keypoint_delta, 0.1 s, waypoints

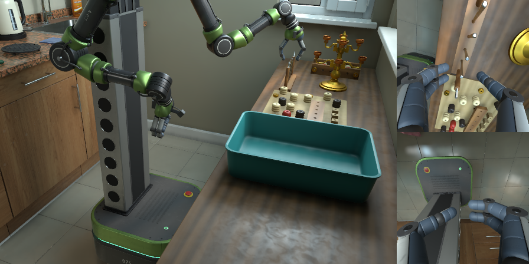R -126 633 1191, -12 99 3, -29 -1 -96, 19, tips 0 -19 130, 12 18 131, -12 17 130. L 473 461 1718, 1 100 0, 98 -1 -18, 51, tips 0 35 146, 12 -33 147, -12 -34 147. Base. Camera 1376, 1 46 89, 100 -3 0

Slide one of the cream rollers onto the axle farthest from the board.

R499501501500500495503500503t500500500i500500499m500500500 L506468451503501503494500498t500500500i500500500m500500500 B500500500
